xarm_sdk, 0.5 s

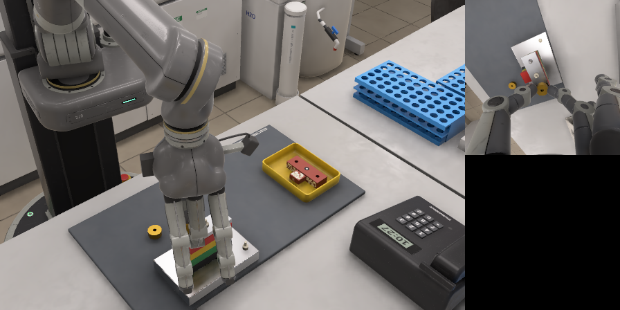R 707 -31 130, 0 0 -100, 96 -28 0, 18, tips 0 -22 175, 30 105 172, 0 19 178, -30 105 172. Base. Camera 1232 -297 769, -64 41 -65, 53 85 2
arm.set_servo_cartesian([707.1, -31.0, 129.9, -179.8, 0.0, 73.7])
arm.set_gripper_position(99)
arm.move_thumb(0.0, -22.3, 175.3)
arm.move_index(30.3, 105.2, 171.6)
arm.move_middle(0.0, 18.6, 177.6)
arm.move_ring(-30.3, 104.7, 171.6)
base.move(0.0, 0.0, 0.0)

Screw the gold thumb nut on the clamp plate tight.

arm.set_servo_cartesian([707.0, -30.0, 131.0, -180.1, 0.1, 48.1])
arm.set_gripper_position(125)
arm.move_thumb(0.0, -25.3, 175.7)
arm.move_index(30.3, 105.6, 170.7)
arm.move_middle(0.0, 22.1, 177.9)
arm.move_ring(-30.3, 106.5, 170.1)
base.move(0.1, 0.0, 0.0)
